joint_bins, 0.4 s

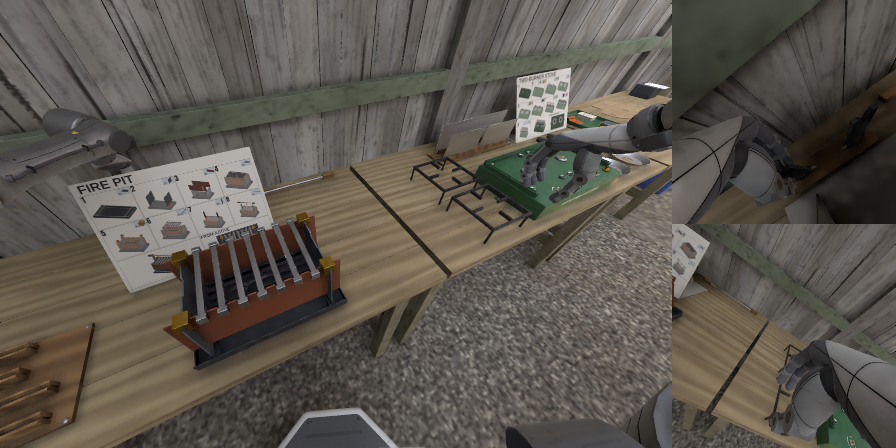R joints 78 116 -76 133 92 -46 25, 496 -450 299, 0 0 -100, 97 26 0, 40, tips 14 23 134, 25 79 136, 7 79 135, -12 79 132. L joints 67 66 -69 65 81 -69 37, 732 535 129, -31 -12 -94, -87 -35 34, 13, tips 16 -36 134, 24 -65 135, 7 -66 135, -11 -66 131. Torso joints 759. Base. Camera 135 -5 598, 69 -5 -72, -7 -100 0

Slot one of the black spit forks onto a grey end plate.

128 128 128 128 128 128 128 98 128 128 128 128 128 128 128 128 128 128 128 128 127 128 128 128 128 129 128 0 129 119 126 127 134 126 128 132 127 128 132 128 128 128 128 128
